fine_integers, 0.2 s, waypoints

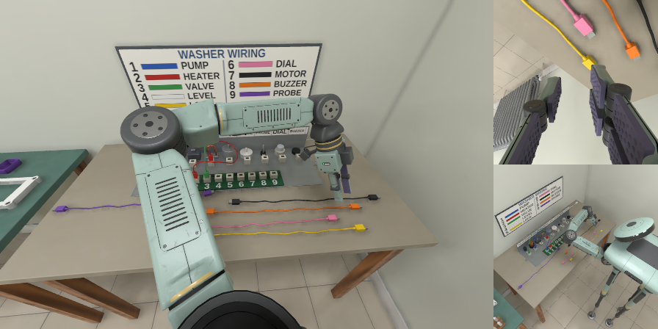R 555 -303 144, -31 -35 -88, 76 -66 0, 29. Base. Head -5 42. Camera 239 -7 553, 74 -6 -67, -9 -100 0
55541,-30266,14384,26100,11919,-6513,2903,0,0,0,-866,7320

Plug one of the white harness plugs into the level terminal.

55557,-30251,14372,26100,11921,-6514,2903,2155,-3877,0,-887,7321
